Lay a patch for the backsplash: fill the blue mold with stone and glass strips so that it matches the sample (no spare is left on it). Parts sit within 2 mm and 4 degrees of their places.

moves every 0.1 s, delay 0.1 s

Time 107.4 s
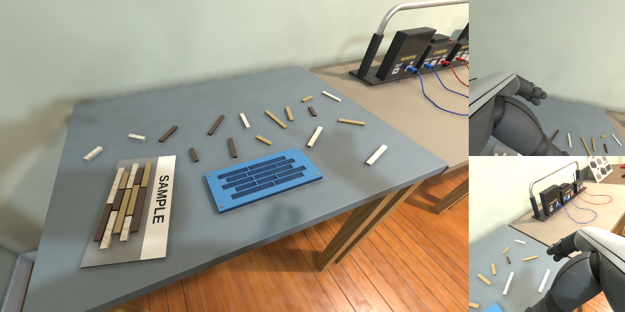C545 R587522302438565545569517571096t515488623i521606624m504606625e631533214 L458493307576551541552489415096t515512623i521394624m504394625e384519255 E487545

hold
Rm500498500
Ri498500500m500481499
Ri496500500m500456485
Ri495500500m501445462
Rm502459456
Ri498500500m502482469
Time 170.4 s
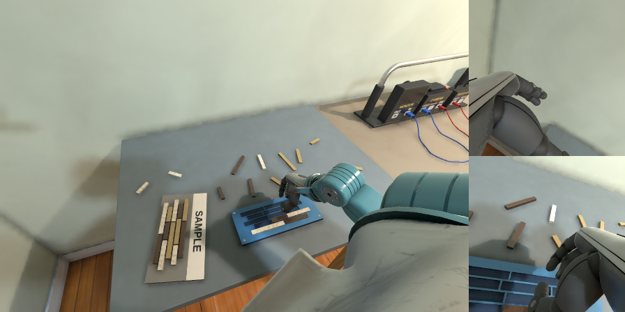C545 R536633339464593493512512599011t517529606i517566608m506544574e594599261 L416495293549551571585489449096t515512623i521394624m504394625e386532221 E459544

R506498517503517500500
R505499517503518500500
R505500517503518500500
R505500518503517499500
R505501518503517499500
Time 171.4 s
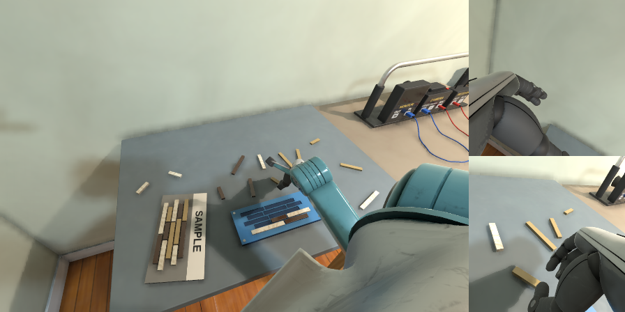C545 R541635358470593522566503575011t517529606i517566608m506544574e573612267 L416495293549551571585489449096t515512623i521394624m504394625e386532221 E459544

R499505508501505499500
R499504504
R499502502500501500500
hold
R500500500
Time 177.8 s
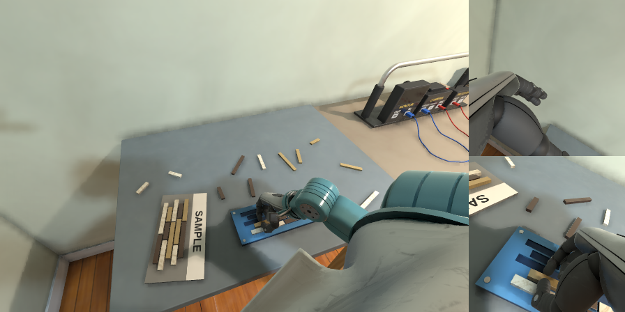C545 R520641324474593476476518595002t518534606i519557608m507544566e595599265 L416495293549551571585489449096t515512623i521394624m504394625e386532221 E459544

Rt501504498m500500498
Rt500501499i500499499m500500501
Rt500499500i500501500m500500502
Rt500498500i500502500
Rt500497500i500503500
Rt500497501i499503500
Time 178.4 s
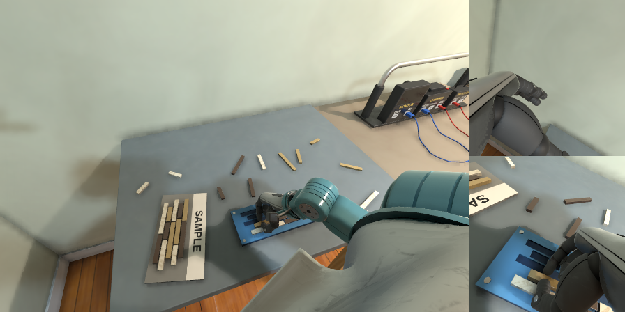C545 R520641324474593476476518595004t517533606i519558608m507544566e595599265 L416495293549551571585489449096t515512623i521394624m504394625e386532221 E459544

Rt500497500
Ri499503500
Rt500498500
Rt500501500
Rt500502500i500502501
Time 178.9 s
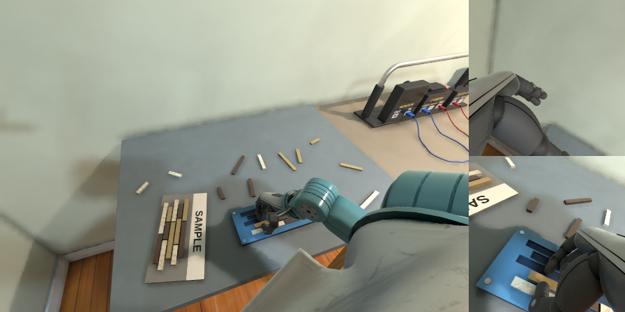C545 R520641324474593476476518595008t517529606i518560607m507544566e595599265 L416495293549551571585489449096t515512623i521394624m504394625e386532221 E459544

Ri500502501
hold
Rt500498500i499506501m500500501
R500497501i499507501m500499504
R501492503499502500500i499508501m500500506
R504487508500506501500i499503500m500500506
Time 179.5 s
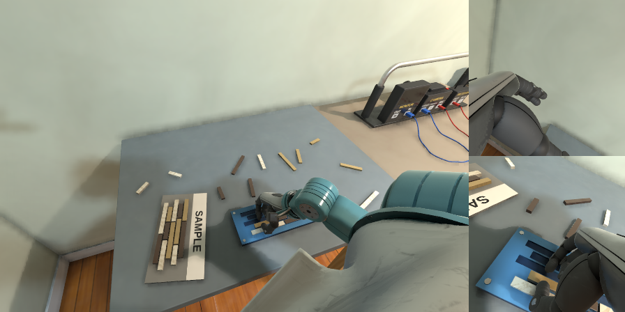C545 R520640324474593476476518595010t517530606i518566608m507544568e595599266 L416495293549551571585489449096t515512623i521394624m504394625e386532221 E459544

R508485513501509501500i500499500
R512487519502513501500i500497499m500500502
R515489523502516501500m500500501
R516491525502518501500m500500501
R516493526502519500500i500499500
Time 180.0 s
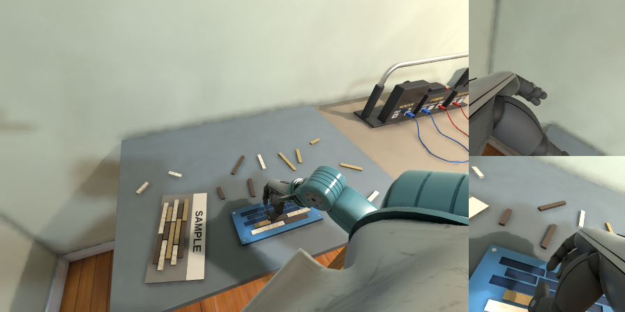C545 R525634333467593485497515599011t517529606i517566608m507544573e592601266 L416495293549551571585489449096t515512623i521394624m504394625e386532221 E459544

R516495526502519500500
R516497526502519500500
R516498526503519500500
R516498526503519500500e487508508
R515499526503519500500e487508511
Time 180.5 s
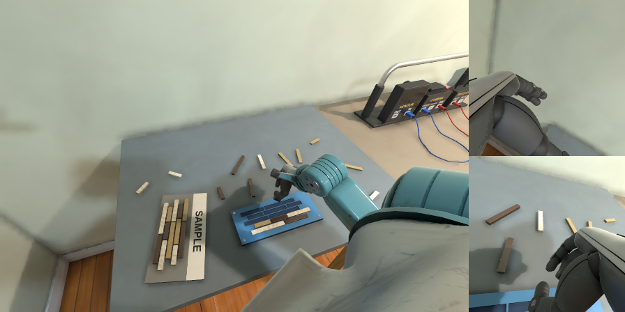C545 R534631348464593500531512594010t517529606i517565608m507544574e585606268 L416495293549551571585489449096t515512623i521394624m504394625e386532221 E459544

R515500527503519499500e485508512
R515501527503519499500
R515501527502518499500
R515502527502518499500
R515502527503519499500
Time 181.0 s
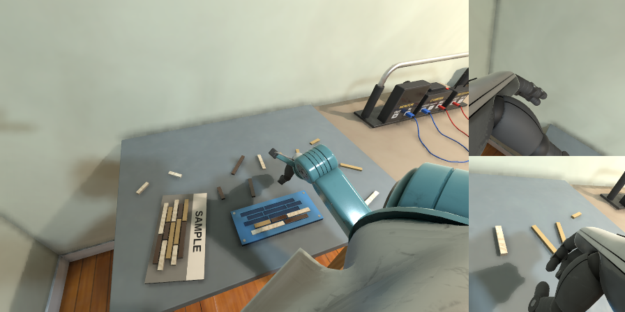C545 R542632363467593516561508579010t517529606i517565608m507544574e576610276 L416495293549551571585489449096t515512623i521394624m504394625e386532221 E459544

R514503527503519499500
R513504527502519498500
R512505527502518498500
R511505525502516498500e486500521
R509506521502513499500
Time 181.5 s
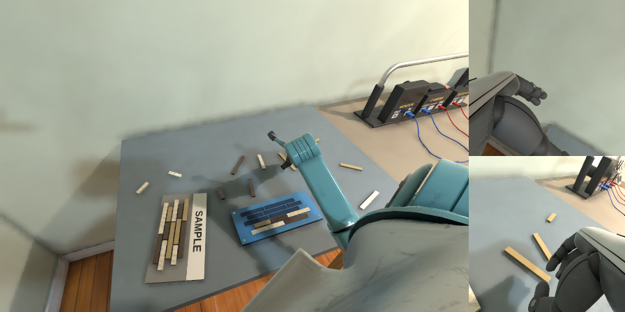C545 R550634377477593529584504555010t517529606i517565608m507544574e566612286 L416495293549551571585489449096t515512623i521394624m504394625e386532221 E459544

R507507517501510499500
R503506511501506499500
R501504506
hold
hold
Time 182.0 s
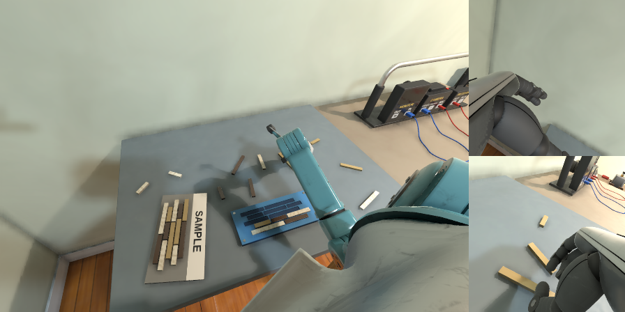C545 R552636384482593533590502544010t517529606i517565608m507544574e563612291 L416495293549551571585489449096t515512623i521394624m504394625e386532221 E459544

hold
R498505502500501500500
R497510505500502500500t500502500i500498500
R496513507500503500500
R496513507500503500500
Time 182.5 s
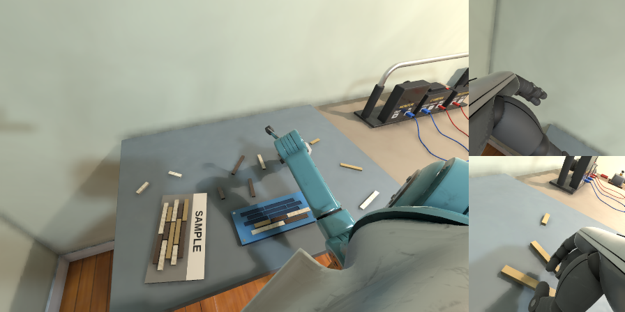C545 R551640386483593534591502541009t517530606i518564608m507544574e561612292 L416495293549551571585489449096t515512623i521394624m504394625e386532221 E459544

R497511506i500498499
R498508504i500499500
R499505503i500498500
R499503502i500500501
hold
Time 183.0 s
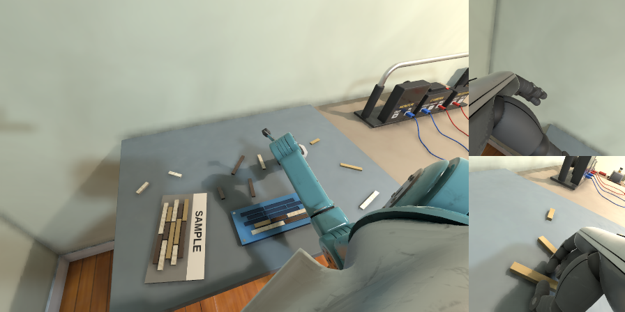C545 R550644388484593534592502540007t517531606i518562608m507544574e559612293 L416495293549551571585489449096t515512623i521394624m504394625e386532221 E459544

Ri500501500
Rt500502501i500497500
Rt500505501i500495500
hold
Rt500503500i501494500
Rt500497499i500499499
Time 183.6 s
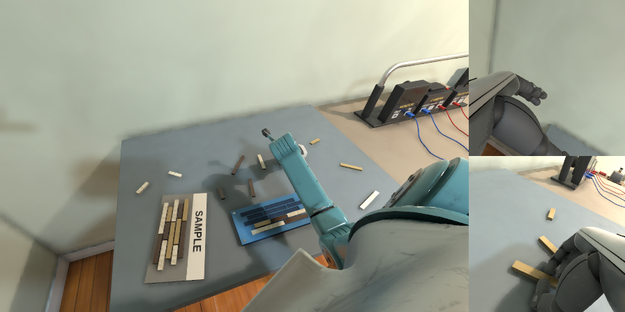C545 R550644388484593534592502540001t517535607i518559608m507544574e559612293 L416495293549551571585489449096t515512623i521394624m504394625e386532221 E459544

Rt501499498i501497498
Rt501503497i501496497m500500497
Rt501505497i501495497
Rt500504498m500500497
R500497499t500505498i501494497m500500497
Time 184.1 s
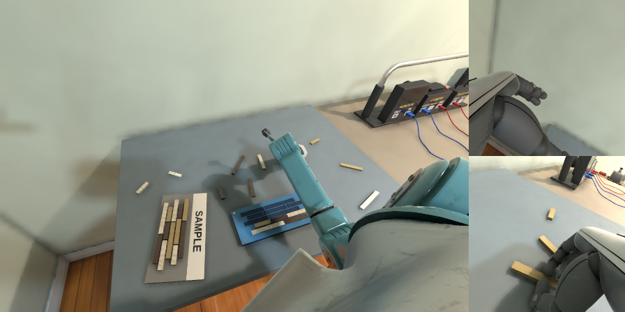C545 R550644388484593534592502540002t518534606i519557607m507544571e559612293 L416495293549551571585489449096t515512623i521394624m504394625e386532221 E459544

R500493498500499500500m500500497
R499487494500496501500m500500497
R498483490499492501500m500500497
R497483485499488501500
R496486480499485501500m500500497e523499485
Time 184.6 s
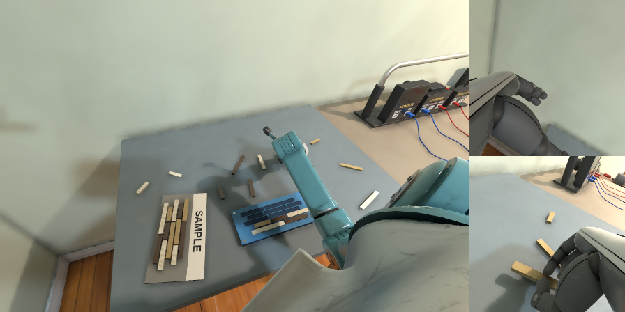C545 R549638385480593532588503547002t518534606i519557608m507544567e563612290 L416495293549551571585489449096t515512623i521394624m504394625e386532221 E459544

R496489478498483501500
R496491477498482501500
R495493477498482502500m500501498
R495495477498482502500
R495496477498482501500
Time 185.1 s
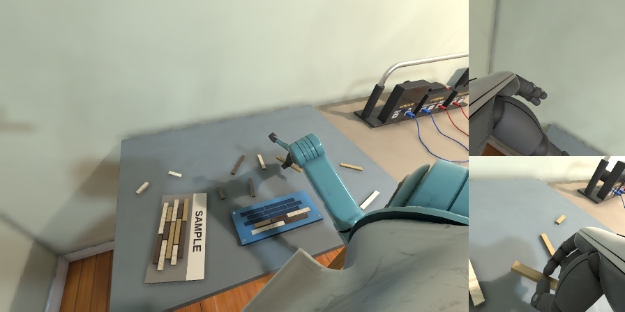C545 R547633372470593521569506572002t518534606i519557608m507545564e575610280 L416495293549551571585489449096t515512623i521394624m504394625e386532221 E459544

R495497477498482501500
R495498477498483501500
R495498478497483501500
R495499478497483501500
R495500477498482501500e522486488
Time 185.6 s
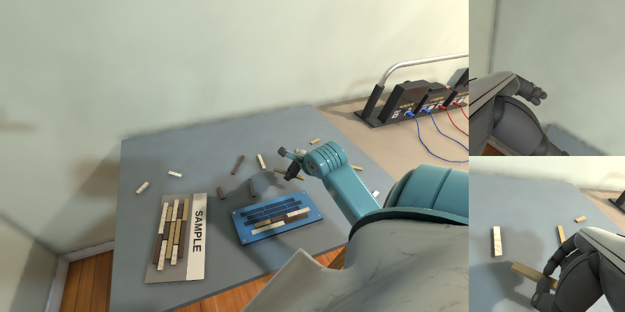C545 R544631360464593507543510590002t518534606i519557608m507545563e586606272 L416495293549550571585489449096t515512623i521394624m504394625e386532221 E459544

R495500477498482501500
R495501477498482500500
R494502477497482500500
R494503478497483500500
R494503478498483500500
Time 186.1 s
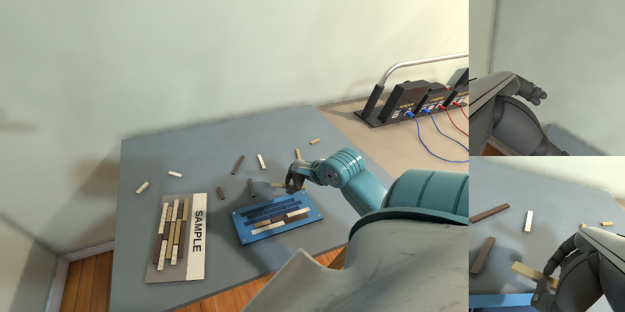C545 R541632347464593491512514598002t518534606i519557608m507545563e595599267 L416495293549550571585489449096t515512623i521394624m504394625e386532221 E459544

R494504477498483500500
R495506478498483500500
R495507481498485500500
R496508484498488499500
R497509488499491499500
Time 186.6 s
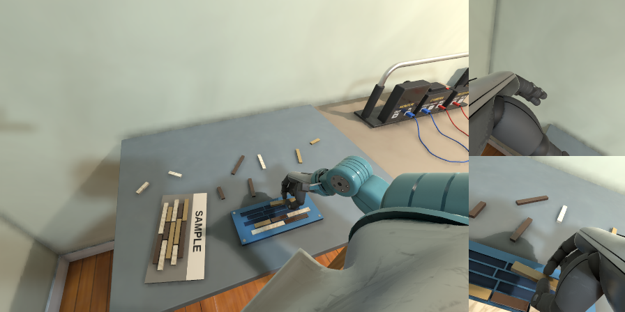C545 R538635336469593478483517597002t518534606i519557608m507545563e601593264 L416495293549551571585489449096t515512623i521394624m504394625e386532221 E459544

R498508493499494500500
R499505497
hold
R500501500
hold
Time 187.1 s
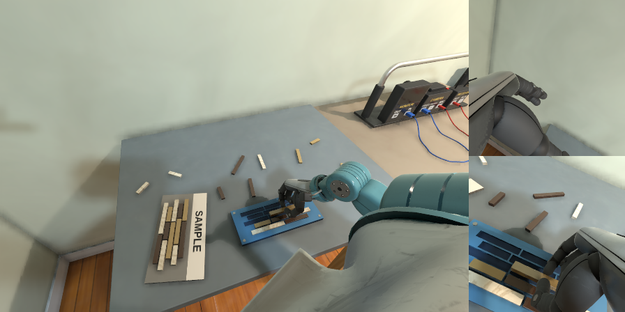C545 R537638333471593475476518595002t518534606i519557608m507545563e602592264 L416495293549551571585489449096t515512623i521394624m504394625e386532221 E459544

hold
R500504500500499500500
R500507500500498500500
R500507500
R500506500
R500504501
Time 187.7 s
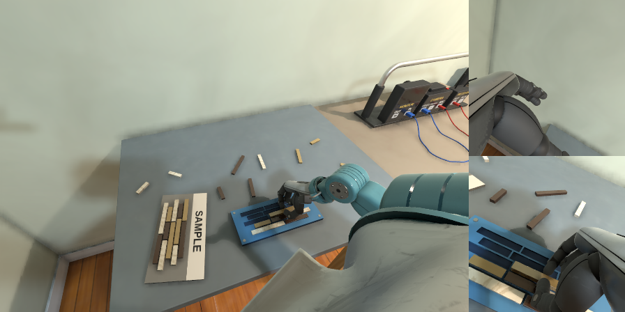C545 R537640333472592475475518595002t518534606i519557608m507545563e602592264 L416495293549551571585489449096t515512623i521394624m504394625e386532221 E459544

R500502501
hold
R499501501
R498501501
R498501501
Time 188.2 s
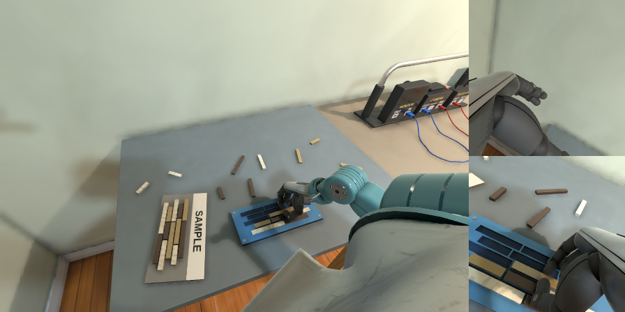C545 R537641333472593475475518595002t518534606i519557608m507545563e601593264 L416495293549551571585489449096t515512623i521394624m504394625e386532222 E459544

R498501501
Rt500504498i501496498
Rt500501499i500499499
Rt500499500i500501500
Rt500498500
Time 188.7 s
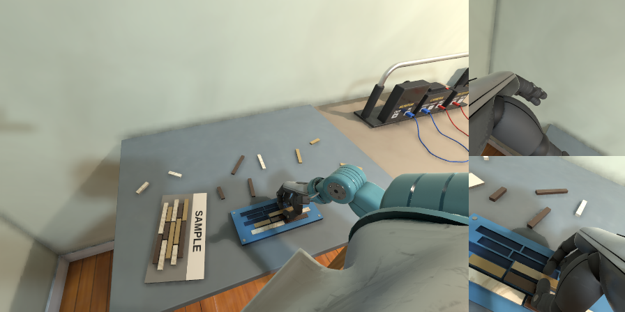C545 R537641333472593475475518595002t518534606i519557608m507545563e601593265 L416495293549551571585489449096t515512623i521394624m504394625e386532222 E459544

Rt501497500i500503500
Rt500497501i499503500
Rt500498500
Rt500498500i500503500
Ri500503501
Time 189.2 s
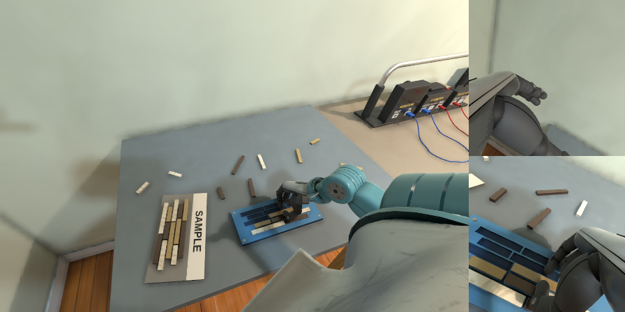C545 R536641333472593475475518595007t518530606i518559607m507545563e601593265 L416495293549551571585489449096t515512623i521394624m504394625e386532221 E459544

Rt500500501
Rt500501500
hold
Ri499503501
Rt500501500
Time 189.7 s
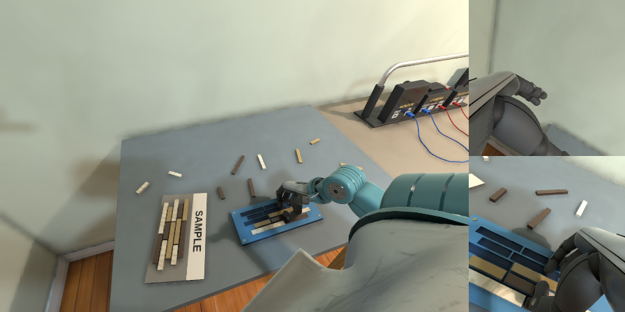C545 R536641333472593475475518595007t518531606i519560607m507545563e601593265 L416495293549551571585489449096t515512623i521394624m504394625e386532221 E459544

R500499500t500498500i499507501m500499503
R500495501500501500500i499508501m500499506
R499492504500504500500i499507501
R499489507500507500500i500501500m500500506
R499488511501511500500i500498499m500500506
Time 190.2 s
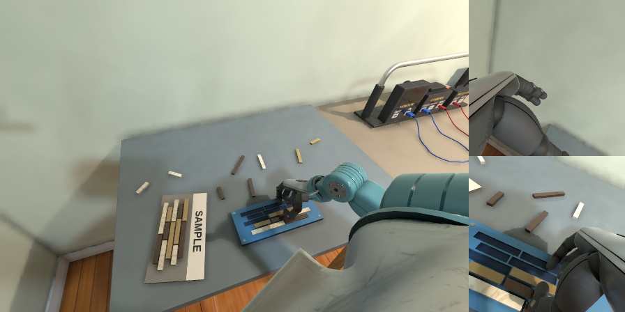C545 R536638335470593477480518596012t518529606i517568608m507544569e600594265 L416495293549551571585489449096t515512623i521394624m504394625e386532221 E459544

R498489514502515501500
R497491516502517501500i500498500
R497493517502518500500
R497494517502519500500
R497495517502519500500
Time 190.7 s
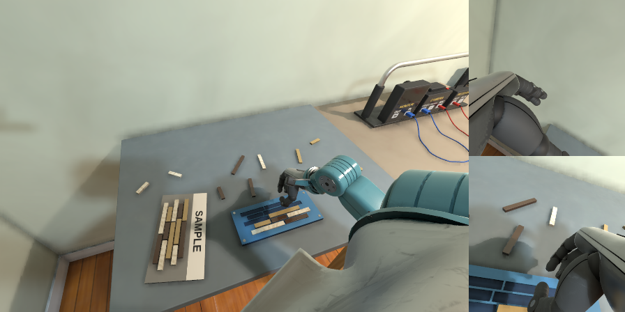C545 R535634343464593490510515598011t518528606i517565608m507544574e592602266 L416495293549551571585489449096t515512623i521394624m504394625e386532221 E459544

R496496517502519500500
R497497518502518500500
R497498517502518500500
R497499517502519499500
R496499517502519499500
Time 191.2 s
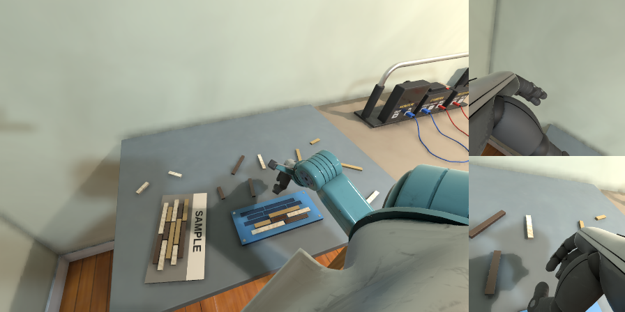C545 R533632353463593506542511590011t518528606i517565608m507544574e579609270 L416495293549551571585489449096t515512623i521394624m504394625e386532221 E459544

R496499518502518499500
R496500518502518499500e475508516
R496501518501519499500e475507516
R496501518502519499500
R495500518502519499500
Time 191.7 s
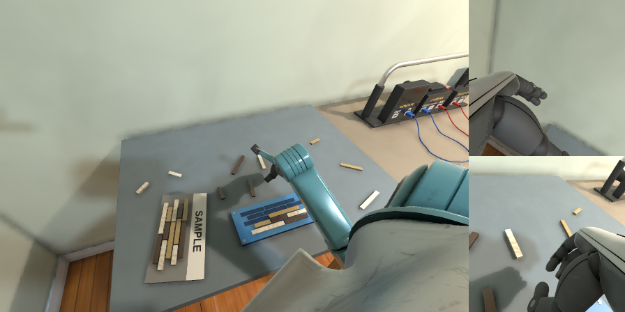C545 R531632363469593520570508571011t518528606i517565608m507544574e565614278 L416495293549551571585489449096t515512623i521394624m504394625e386532221 E459544

R495501518501518499500
R496501519501518498500
R495503519502518498500e476499521
R495503519502519498500e482496524
R496503519501518498500e484493526
